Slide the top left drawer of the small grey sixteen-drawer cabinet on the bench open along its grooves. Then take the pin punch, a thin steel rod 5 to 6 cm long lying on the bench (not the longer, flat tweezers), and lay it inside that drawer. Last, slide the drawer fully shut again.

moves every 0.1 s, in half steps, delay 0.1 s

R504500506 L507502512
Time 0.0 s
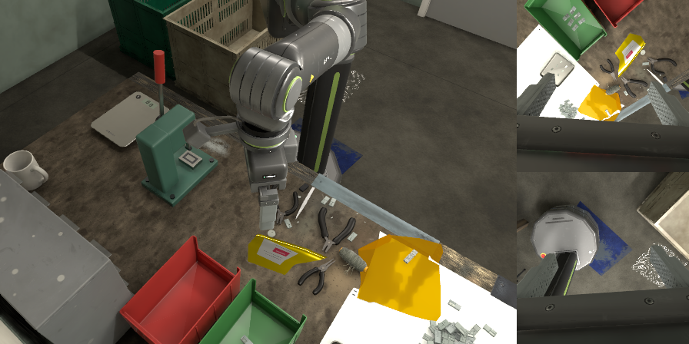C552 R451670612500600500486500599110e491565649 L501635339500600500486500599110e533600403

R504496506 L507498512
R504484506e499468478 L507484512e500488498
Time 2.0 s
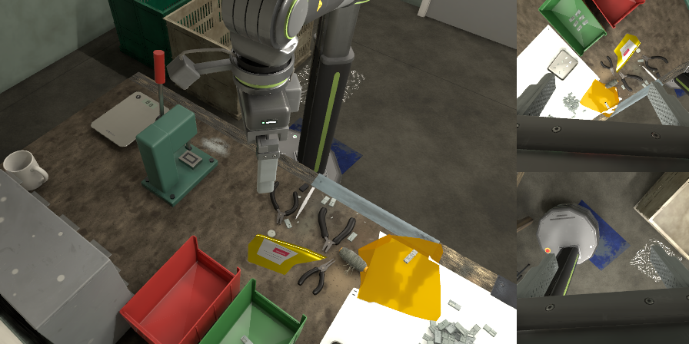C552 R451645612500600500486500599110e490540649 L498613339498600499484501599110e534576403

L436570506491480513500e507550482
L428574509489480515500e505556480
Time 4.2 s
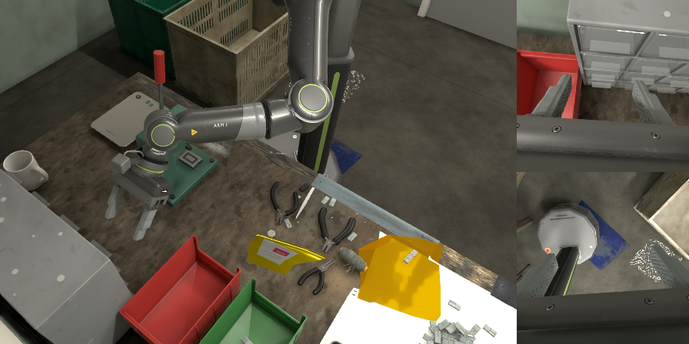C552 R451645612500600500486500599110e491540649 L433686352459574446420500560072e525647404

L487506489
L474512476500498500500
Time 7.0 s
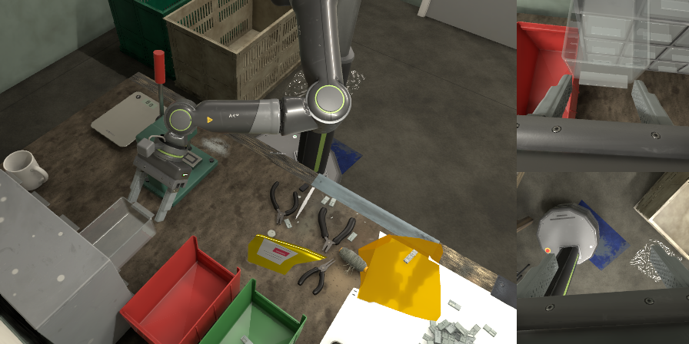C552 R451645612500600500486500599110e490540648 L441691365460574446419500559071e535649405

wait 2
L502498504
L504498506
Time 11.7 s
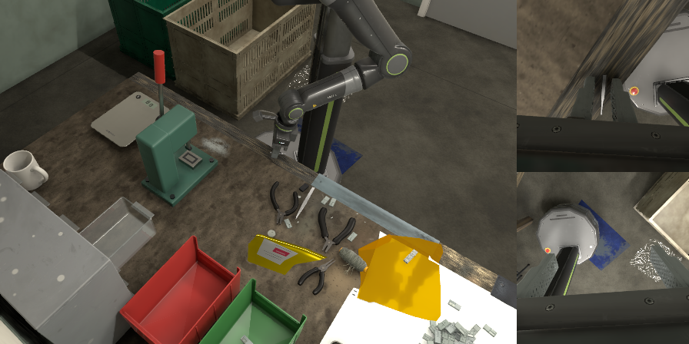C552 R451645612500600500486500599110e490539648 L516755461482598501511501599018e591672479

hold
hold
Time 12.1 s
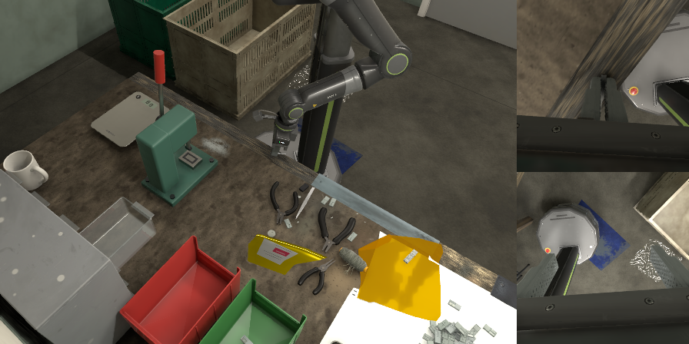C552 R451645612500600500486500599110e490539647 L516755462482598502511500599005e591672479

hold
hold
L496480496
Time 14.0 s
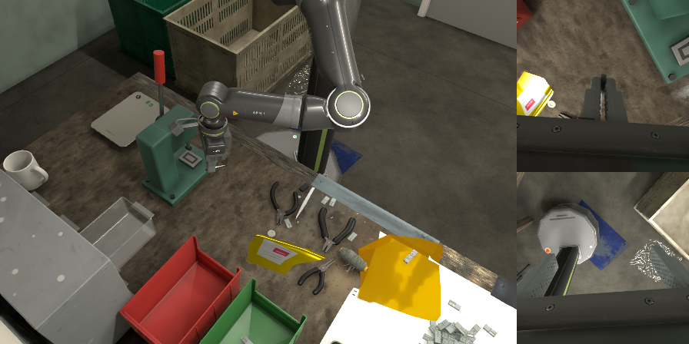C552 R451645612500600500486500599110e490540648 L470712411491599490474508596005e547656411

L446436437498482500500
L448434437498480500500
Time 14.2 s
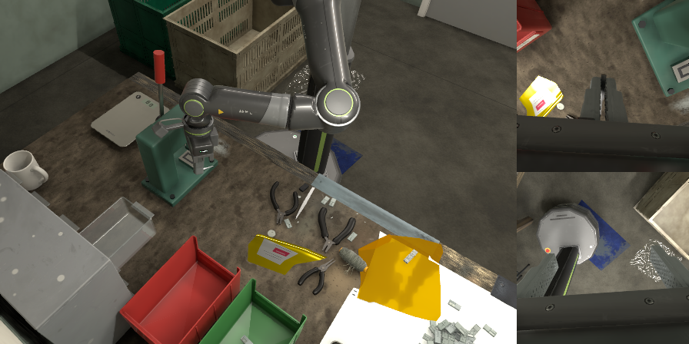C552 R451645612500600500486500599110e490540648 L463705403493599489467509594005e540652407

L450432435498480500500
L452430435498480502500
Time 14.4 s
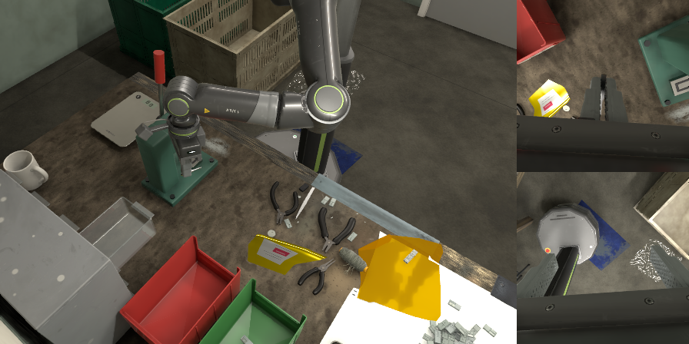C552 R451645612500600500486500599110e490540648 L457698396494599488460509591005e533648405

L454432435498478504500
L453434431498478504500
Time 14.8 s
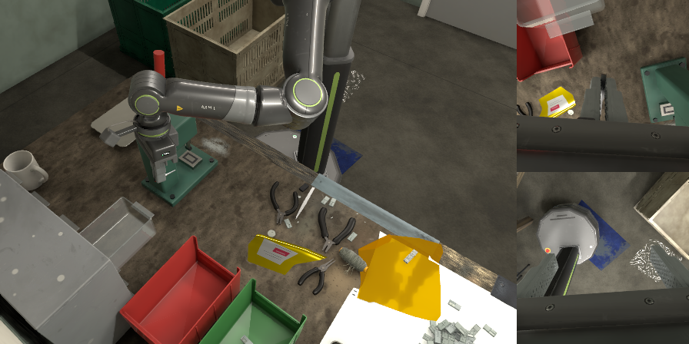C552 R451645612500600500486500599110e491540648 L446683380494599487445508583005e520642402

L452460417501472508500
L452476415501470510500
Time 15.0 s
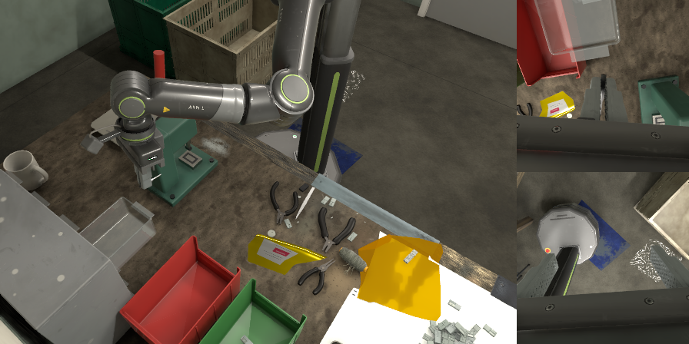C552 R451645612500600500486500599110e491540649 L441676371493599487437506577005e512639402

L456492417499472510500
L468500434498476506500
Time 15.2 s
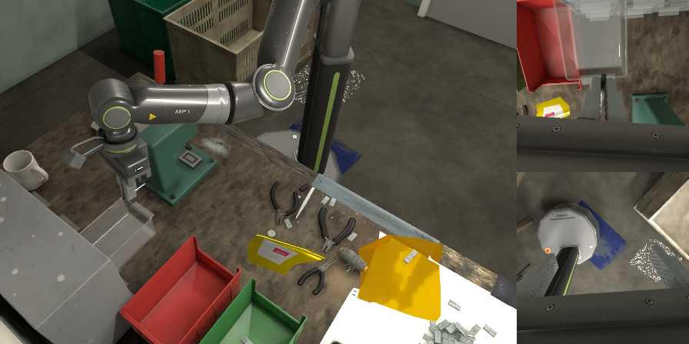C552 R451645612500600500486500599110e491540649 L435673361491599488428503569005e502637403

L479502457498482504500
L491502481
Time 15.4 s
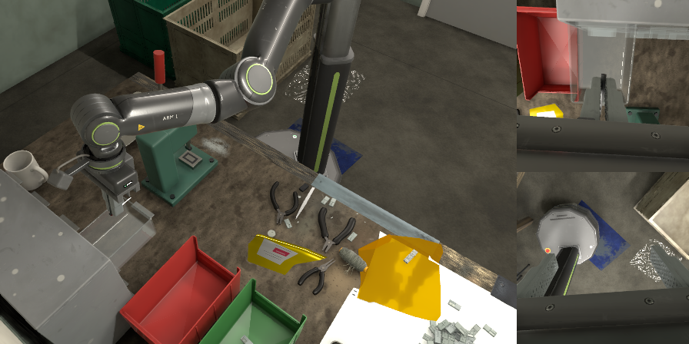C552 R451645612500600500486500599110e491540649 L431673353490599487422500562005e494634405

hold
hold
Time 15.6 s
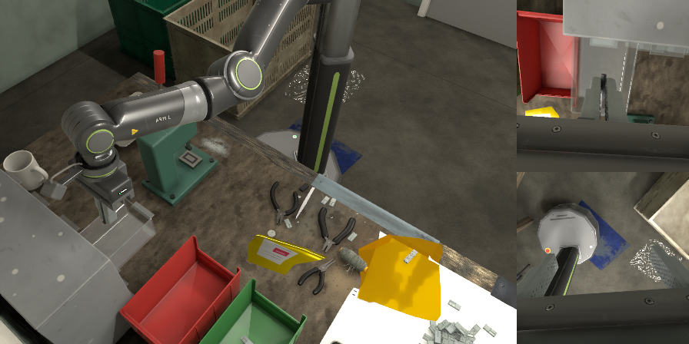C552 R451645612500600500486500599110e491540649 L429674350490599487419500559005e490632406

hold
hold
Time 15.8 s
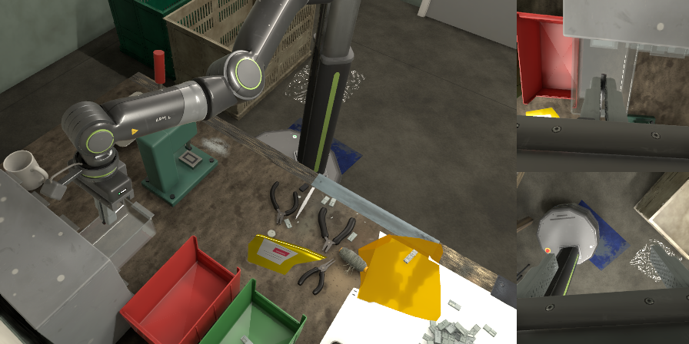C552 R451645612500600500486500599110e491540649 L430674350490598486420500559005e490632406

hold
L504498506
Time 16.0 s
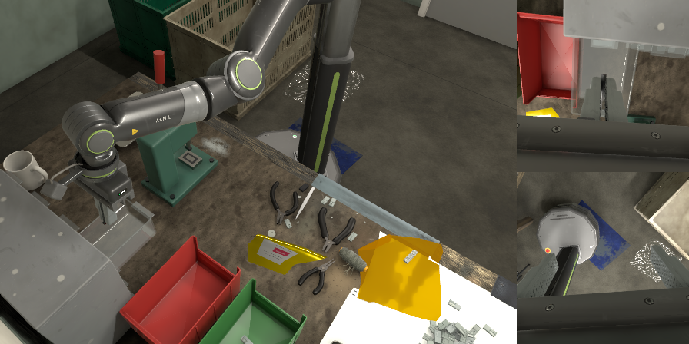C552 R451645612500600500486500599110e491540649 L430674350490598486420500559005e490632406

hold
L506498506
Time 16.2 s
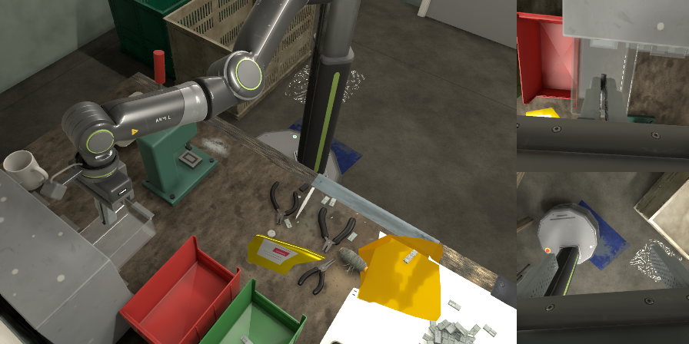C552 R451645612500600500486500599110e491540649 L430674350490598486420500559005e490632406

hold
hold
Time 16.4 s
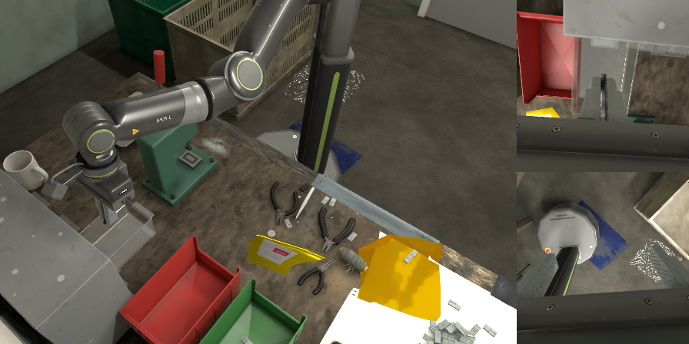C552 R451645612500600500486500599110e491540649 L430674350490598486420500560005e490632406

hold
L502518506
L502542506
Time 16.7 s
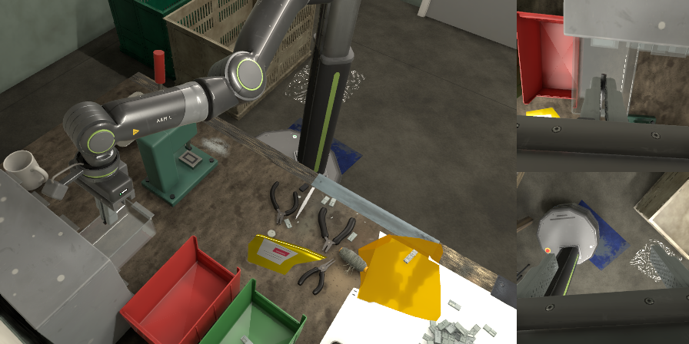C552 R451645612500600500486500599110e491540649 L430674350490598486420500559005e491632406

L502560504
L502566504
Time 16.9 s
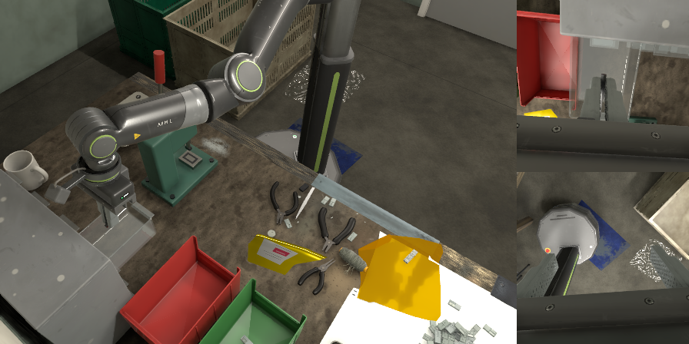C552 R451645612500600500486500599110e491540649 L430679350490598486420500559005e490634407

L502560506
L504546506
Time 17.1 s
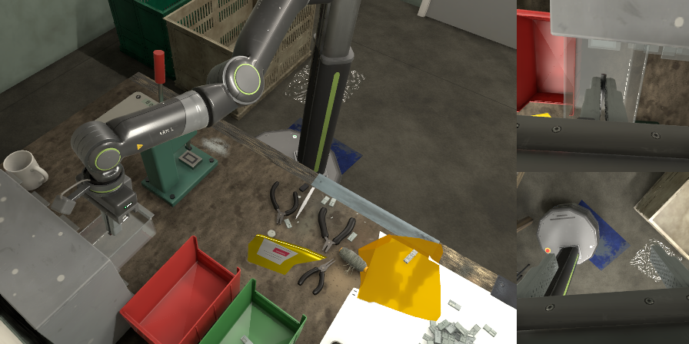C552 R451645612500600500486500599110e491540649 L430686350490599486420500559005e489637408

L504532506
L504522506
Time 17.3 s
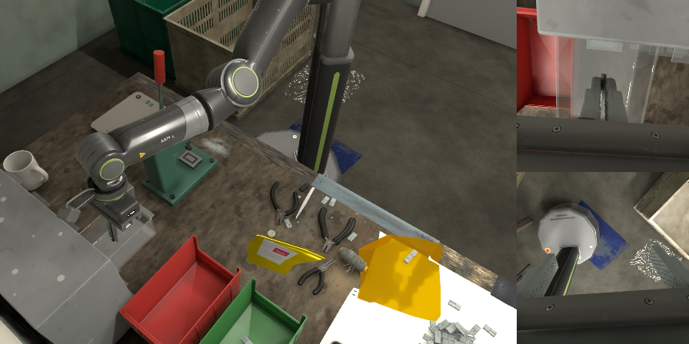C552 R451645612500600500486500599110e491540649 L429692350490599486420500559005e489639409

L504514506
L504506506500498500514
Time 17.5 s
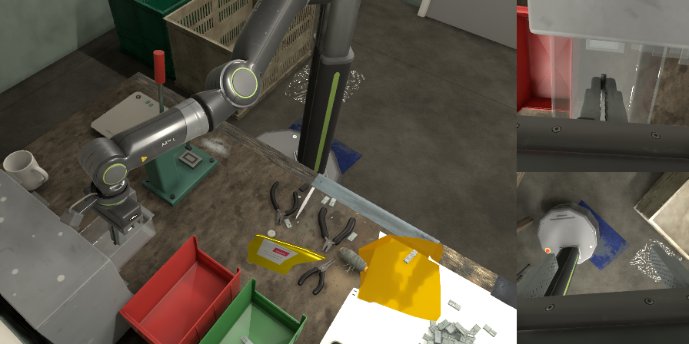C552 R451645612500600500486500599110e491540649 L429695350490598486420500560005e488640410

L502500506500498500509
L502498506
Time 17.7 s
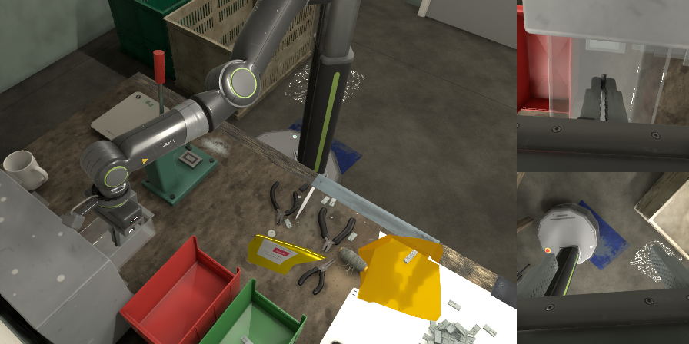C552 R451645612500600500486500599110e491540649 L430696350490599486419500559005e488640410

L504498506
hold
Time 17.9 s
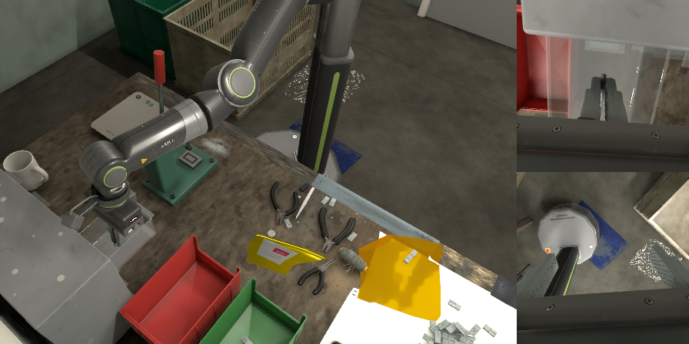C552 R451645612500600500486500599110e491540649 L429696350490599486419500559006e487640410

hold
hold
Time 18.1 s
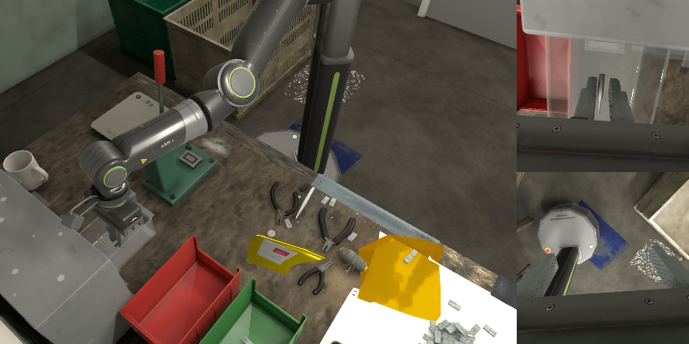C552 R451645612500600500486500599110e491540649 L429696350490599486419500559014e487640410

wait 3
L506496506
hold
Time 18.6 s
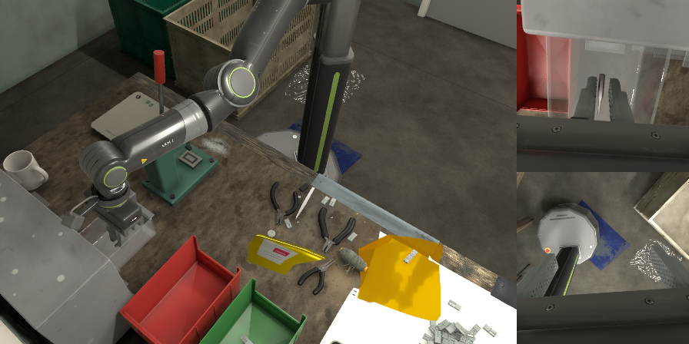C552 R451645612500600500486500599110e491540649 L429696350490599486419500559014e487640410

hold
hold
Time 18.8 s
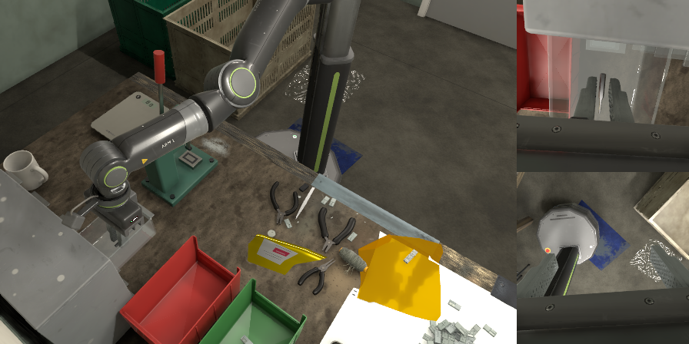C552 R451645612500600500486500599110e491540649 L430696350490599486419500559014e488640410

L505472508
L505442508
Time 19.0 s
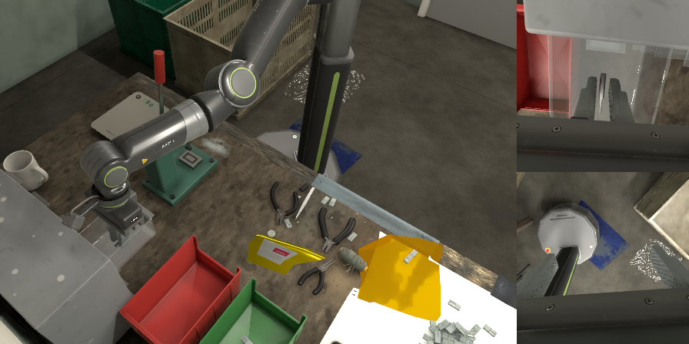C552 R451645612500600500486500599110e491540649 L430696350490599486419500559014e488640410

L509418507498500502500
L513412513496500504500
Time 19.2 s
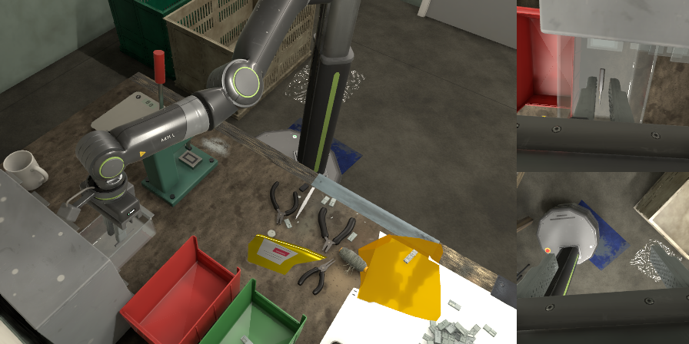C552 R451645612500600500486500599110e491540649 L430688350490598486419500559014e490638409

L522440525491500509500
L529476538485500513500
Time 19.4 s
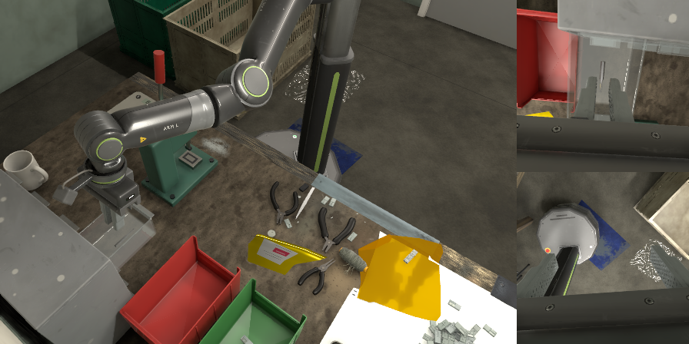C552 R451645612500600500486500599110e491540649 L431679352488598483419500559014e494637406

L535494546481500513500
L542498553477500518500
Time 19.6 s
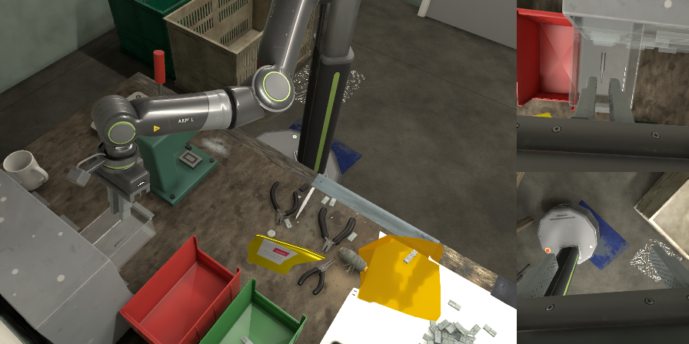C552 R451645612500600500486500599110e491540649 L434677356483596476419500559014e505639403

L546506563475500520500
L538528556481500517500
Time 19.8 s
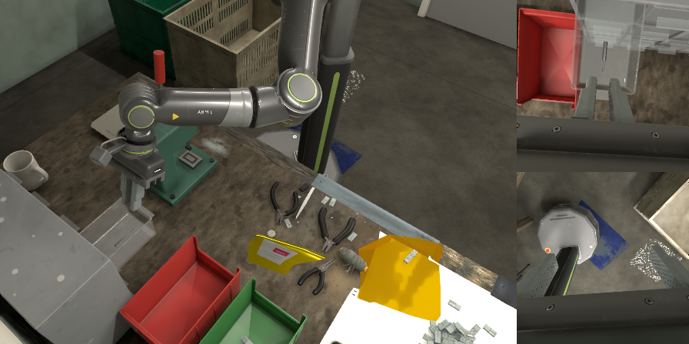C552 R451645612500600500486500599110e491540649 L439677362477591467419501559014e518639401

L522548535487502511500
L500540504494502506500
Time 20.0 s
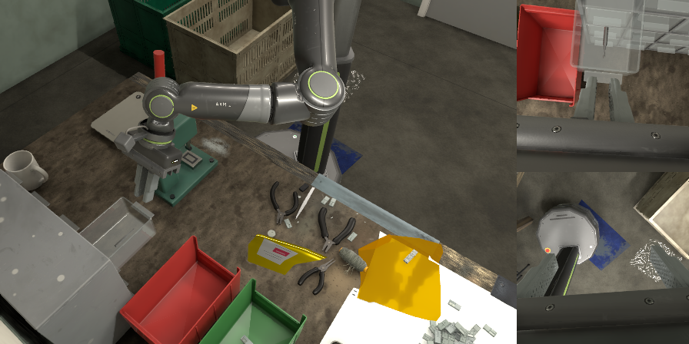C552 R451645612500600500486500599110e491540649 L443681367472587461419500559014e529637400

L483518479500500502500
L472502464
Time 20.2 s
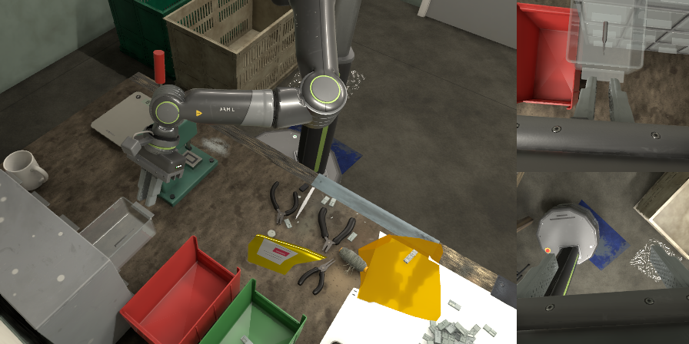C552 R451645612500600500486500599110e490540648 L442685366470586459419500559014e531641401

L469500460
L467498454
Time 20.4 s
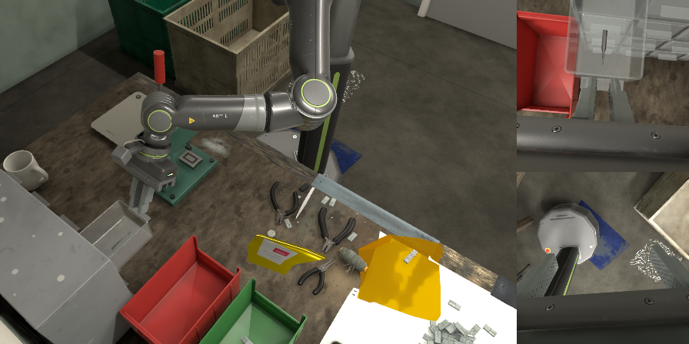C552 R451645612500600500486500599110e490540648 L438685361470587460419500559014e526643402

L463496448
L458498445
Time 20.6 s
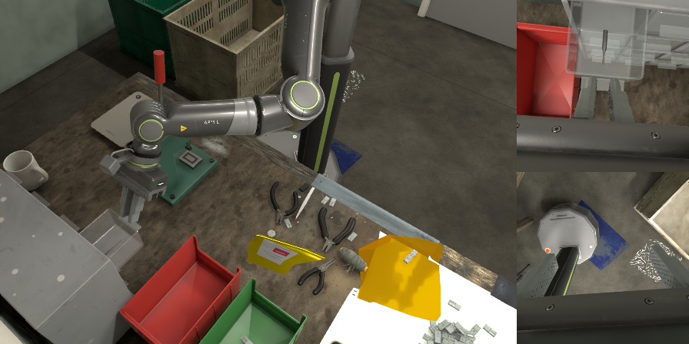C552 R451645612500600500486500599110e490540648 L434685356470587460419500559014e520645403

L460498447
L469498458
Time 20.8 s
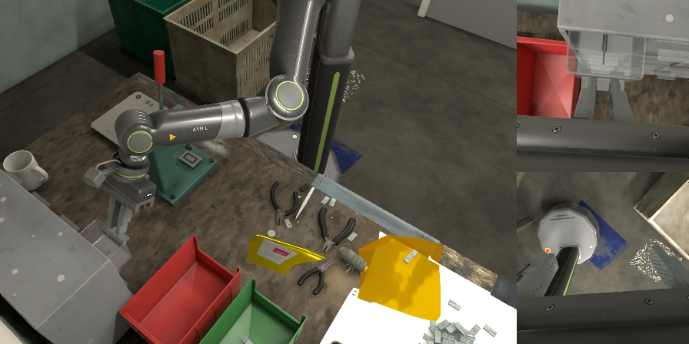C552 R451645612500600500486500599110e491540649 L429685349470587460419500559014e512645404

L478498471
L485496479
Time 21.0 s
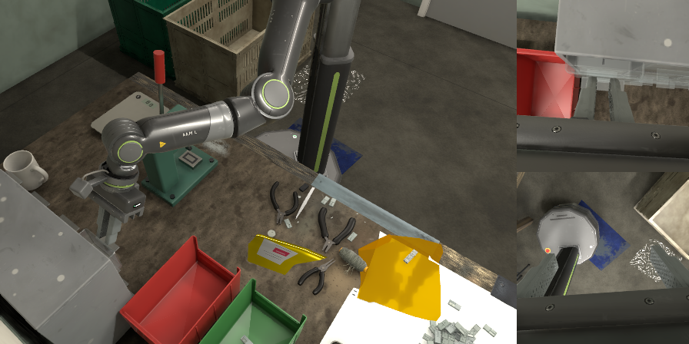C552 R451645612500600500486500599110e491540649 L426685345471587460419500559014e505645406

L489496485
hold
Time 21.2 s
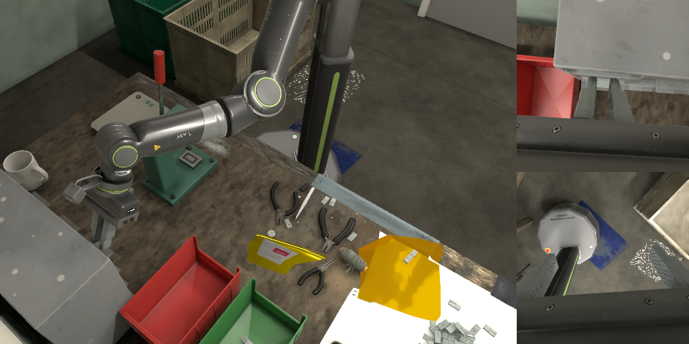C552 R451645612500600500486500599110e491540649 L424685342470587460419500559014e501644407

hold
L502498502
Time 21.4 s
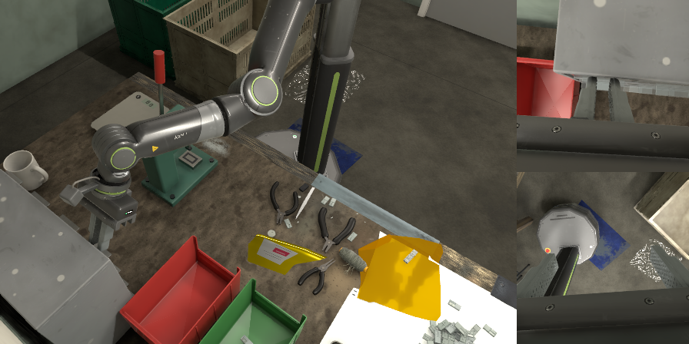C552 R451645612500600500486500599110e491540649 L423685341470587460419500559014e499643407

hold
L507494510
L520490525
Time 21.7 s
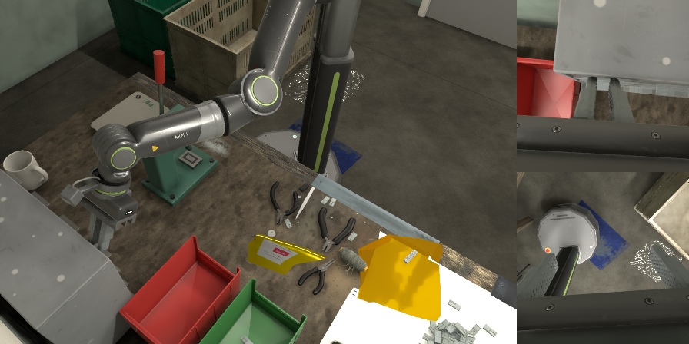C552 R451645612500600500486500599110e491540649 L423685342470587460419500559014e499643407

L535484542498500500540
L546478559500500500540
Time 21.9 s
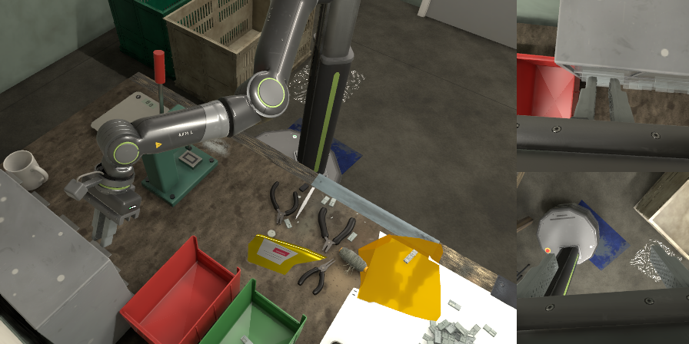C552 R451645612500600500486500599110e491540649 L426684345470587459419500559014e503644406

L551476569500500502540
L551476569500500500540
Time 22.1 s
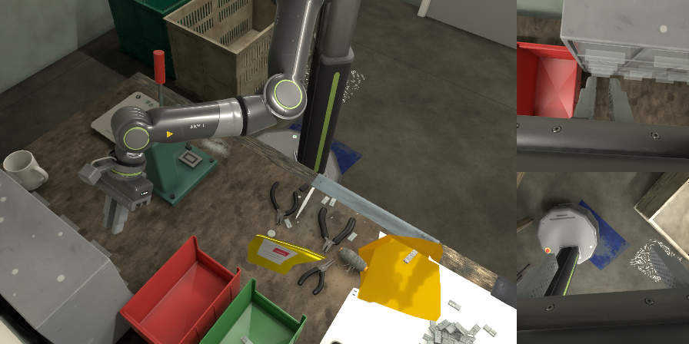C552 R451645612500600500486500599110e491540649 L431681351470586459419500559014e512644404

L544480561502500500540
L533486548502500500540
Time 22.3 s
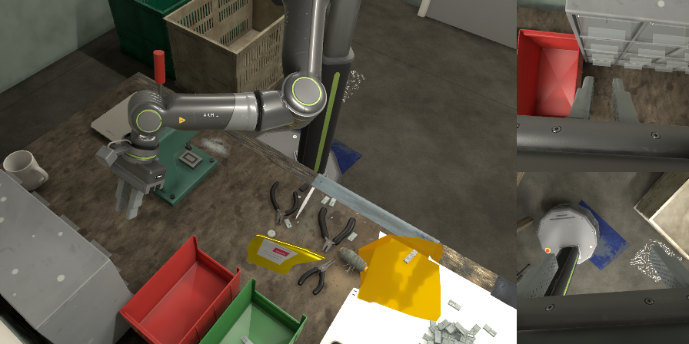C552 R451645612500600500486500599110e491540649 L436679358470586459419500559028e521642402

L522492531502500500540
L511496515502500498530
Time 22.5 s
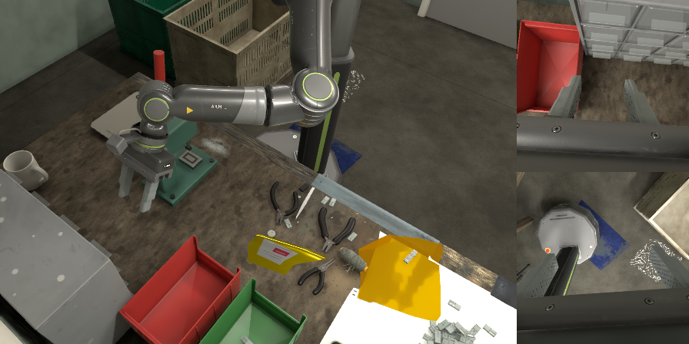C552 R451645612500600500486500599110e491540649 L439678363470586459419500559054e526638400

hold
L502500502500500500500
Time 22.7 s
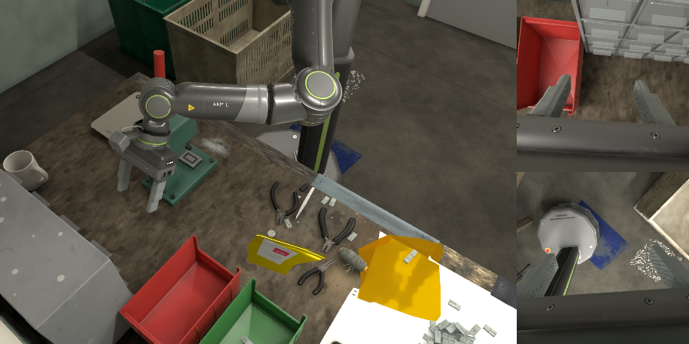C552 R451645612500600500486500599110e491540648 L439678364471587459419500559079e527637400

hold
hold
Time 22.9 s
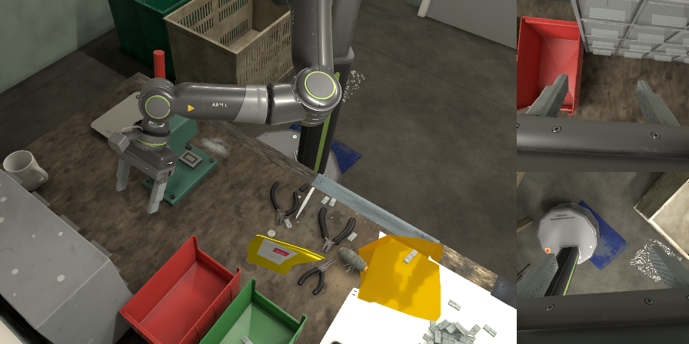C552 R451645612500600500486500599110e490540648 L439678364470586459419500559080e527637400

hold
L502498504
hold
L500498500
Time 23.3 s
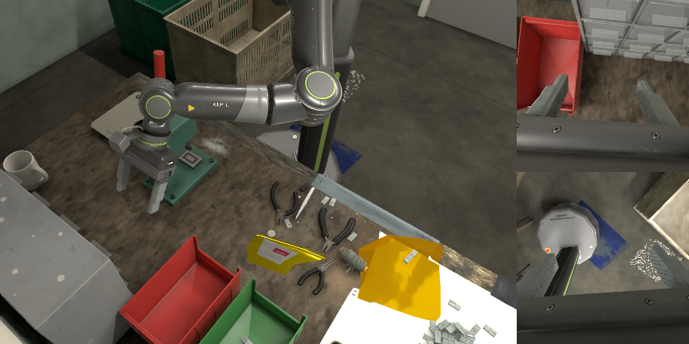C552 R451645612500600500486500599110e491540648 L440678364470586459419500559080e527637400

hold
L500500502
